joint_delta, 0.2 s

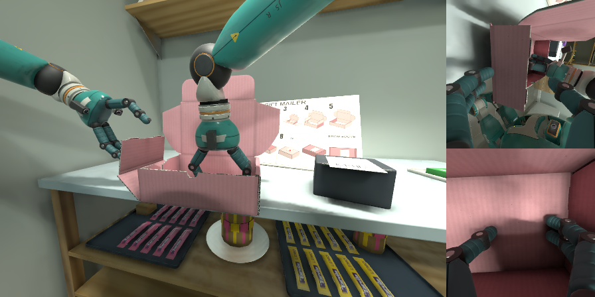R joints 143 20 -111 87 -74 60 -3, 492 103 820, 21 -2 -98, 3 -100 3, 69, tips 0 -42 144, 12 43 147, -12 44 145. L joints 106 108 -92 99 -17 61 -97, 482 316 928, 16 -81 -56, 1 -57 82, 83, tips 0 48 145, 12 -45 147, -12 -59 147. Torso joints 364. Base. Head 14 8. Camera 181 22 947, 96 24 -14, 24 -97 0

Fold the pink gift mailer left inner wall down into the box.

R488487489492495498502502t500497501i500500500m500498501 L460473483412560576413492t500499501i500503497m500510499 B500500500
